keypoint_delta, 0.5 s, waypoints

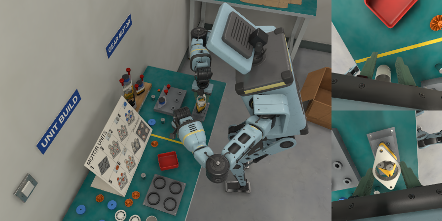R 156 1282 1063, 1 100 0, 94 0 -34, 55. L 35 1293 803, 0 100 0, -66 0 75, 40. Base. Camera 1395, -3 79 61, 100 4 0

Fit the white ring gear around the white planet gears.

R499517500504500499495500502 L499500499502500502502500502 B500500500
